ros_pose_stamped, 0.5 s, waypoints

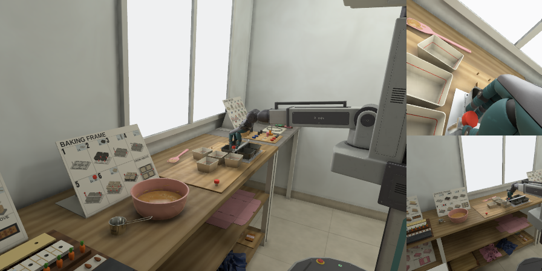R 705 91 94, -1 1 -100, 100 -6 -1, 17, tips 14 31 122, 24 63 123, 6 63 123, -8 28 64, -17 31 56. Base. Camera -222 1418 570, 64 -72 -25, -74 -67 4
pose: {position: {x: 0.7054, y: 0.0914, z: 0.0939}, orientation: {x: -0.730, y: -0.684, z: 0.001, w: 0.005}}
gripper: {position: 0.0171}
thumb: {thumb_x: 0.0142, thumb_y: 0.0307, thumb_z: 0.1220}
index: {index_x: 0.0240, index_y: 0.0632, index_z: 0.1228}
middle: {middle_x: 0.0060, middle_y: 0.0625, middle_z: 0.1234}
ring: {ring_x: -0.0079, ring_y: 0.0282, ring_z: 0.0642}
little: {little_x: -0.0170, little_y: 0.0306, little_z: 0.0560}
base: {forward: 0.0000, left: 0.0000, turn_left: 0.000}

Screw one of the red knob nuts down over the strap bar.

pose: {position: {x: 0.7055, y: 0.0915, z: 0.0940}, orientation: {x: -0.969, y: -0.249, z: 0.002, w: 0.002}}
gripper: {position: 0.0025}
thumb: {thumb_x: 0.0174, thumb_y: 0.0502, thumb_z: 0.1150}
index: {index_x: 0.0221, index_y: 0.0528, index_z: 0.1203}
middle: {middle_x: 0.0058, middle_y: 0.0533, middle_z: 0.1200}
ring: {ring_x: -0.0081, ring_y: 0.0284, ring_z: 0.0627}
little: {little_x: -0.0165, little_y: 0.0307, little_z: 0.0574}
base: {forward: 0.0000, left: -0.0001, turn_left: 0.000}
